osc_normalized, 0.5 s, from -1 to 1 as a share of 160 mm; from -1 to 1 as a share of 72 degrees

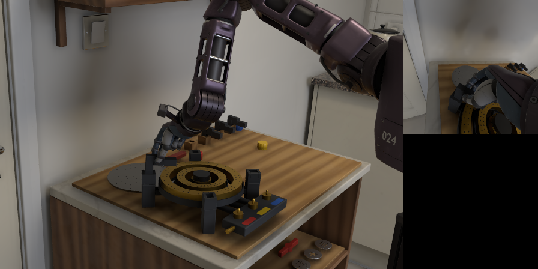R 381 -458 134, 38 -13 -92, -27 -96 3, 9, tips 13 28 105, 20 50 105, 4 48 105, -9 36 47, -18 35 43. Base. Camera 846 595 613, -45 -82 -34, -88 46 5

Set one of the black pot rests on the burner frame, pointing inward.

[0.000, -0.002, -0.062, -0.007, -0.001, 0.000, 1.00, 0.001, -0.108, 0.044, 0.008, 0.046, 0.014, 0.000, 0.064, 0.033, 0.000, 0.000, 0.000, 0.000, 0.000, 0.000, 0.000, 0.000, 0.000]
